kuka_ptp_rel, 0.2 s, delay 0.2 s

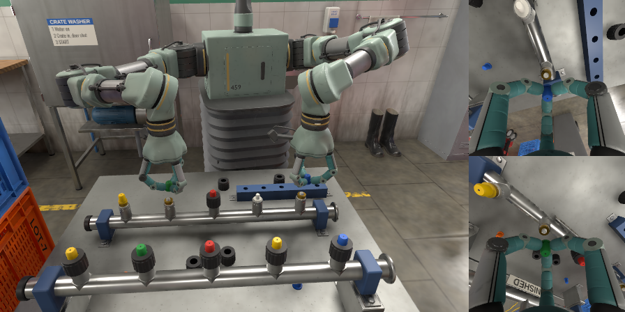R joints 89 50 -82 102 -130 120 99, 497 -279 140, 0 0 -100, -3 100 0, 14, tips 0 -17 133, 12 7 133, -12 7 133. L joints 106 15 -110 84 -99 91 -139, 538 48 140, 0 0 -100, -100 -6 0, 14, tips 0 16 133, 12 -7 133, -13 -8 132. Torso joints 322. Base. Camera 1093 -231 549, -86 16 -49, 18 98 -1

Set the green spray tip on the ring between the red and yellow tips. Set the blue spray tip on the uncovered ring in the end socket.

R: PTP_REL {A1 0.03, A2 0.49, A3 -0.01, A4 0.20, A5 0.07, A6 0.00, A7 -0.28}
R: GRIP(0.0)
R: SET_index({index_x 0.4, index_y -1.2, index_z -1.2})
R: SET_middle({middle_x 0.9, middle_y -0.3, middle_z -1.1})
L: PTP_REL {A1 -0.09, A2 -0.31, A3 0.02, A4 -0.14, A5 0.00, A6 -0.06, A7 0.20}
L: GRIP(0.0)
SET_base({forward 1.8, left 1.9, turn_left 0.33})
